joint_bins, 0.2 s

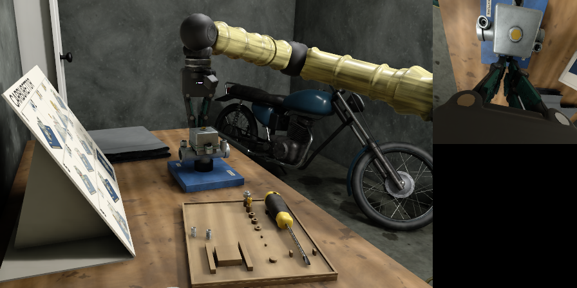R joints 104 55 90 105 100 99 -47, 720 -283 927, 1 0 -100, 99 13 1, 8. Torso joints 448. Camera 746 655 1164, -8 -96 -28, -100 8 1

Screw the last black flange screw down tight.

129 128 127 128 129 128 141 52 128
